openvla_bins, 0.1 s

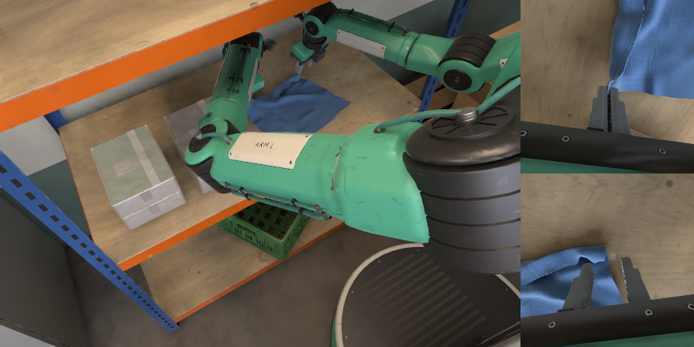R 134 -334 1156, -10 31 95, 74 -61 28, 34. L -45 -224 1071, -5 36 93, 58 77 -26, 1. Camera 1412, -7 -58 -81

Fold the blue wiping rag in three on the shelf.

127 132 133 128 128 128 80 128 128 128 128 128 128 0
